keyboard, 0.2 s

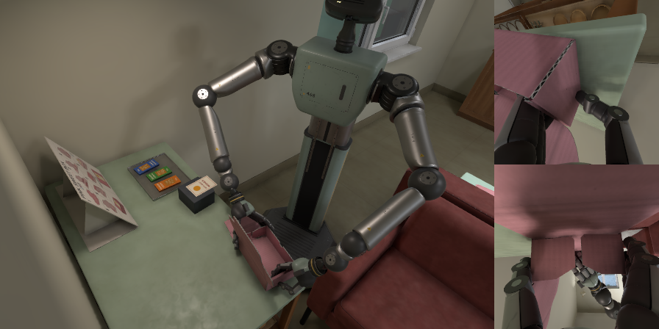R 94 1002 727, 45 57 -69, 84 0 55, 126, tips 0 -79 143, 23 78 145, 0 78 145, -23 78 145. L 186 1018 553, -64 77 6, 32 34 -88, 7, tips 0 7 141, 23 -17 145, 0 -17 147, -23 -18 147. Base. Camera 1824, 4 65 75, 100 -7 0

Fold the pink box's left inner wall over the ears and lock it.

R> d1 ring 0 1 -1 L> a1 r2 w1 k1 l8 z2 thumb 0 2 0 index 0 -1 0 middle 0 -3 0 ring 0 -3 0
